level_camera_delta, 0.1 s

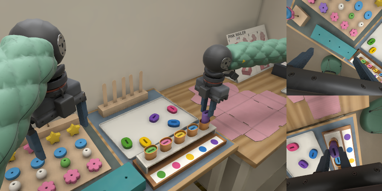R 233 470 630, 0 100 0, 54 0 -84, 25. L -181 327 350, 0 100 0, 53 0 85, 110. Camera 601, -1 54 84, 100 1 0

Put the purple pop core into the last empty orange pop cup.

R500524500500500500495 L500500500500500500500
